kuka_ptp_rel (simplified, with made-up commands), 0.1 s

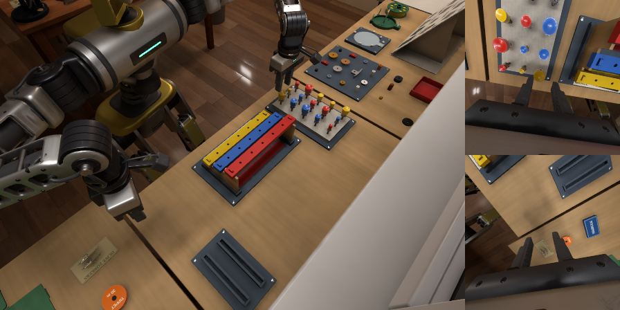R joints 103 74 -83 122 104 -105 -14, 340 -300 1023, 0 0 -100, 90 -44 0, 40. L joints 105 74 -107 123 92 -85 39, 355 299 918, 0 0 -100, -17 -98 0, 36. Torso joints 375. Base. Camera 635 -351 1527, -34 44 -83, 81 59 -2

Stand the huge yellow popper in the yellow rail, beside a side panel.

R: PTP_REL {A1 0.02, A2 -0.01, A3 0.01, A4 0.05, A5 0.02, A6 -0.01, A7 0.06}
L: PTP_REL {A1 -0.98, A2 0.13, A3 -0.44, A4 -0.06, A5 -0.98, A6 1.03, A7 -0.12}
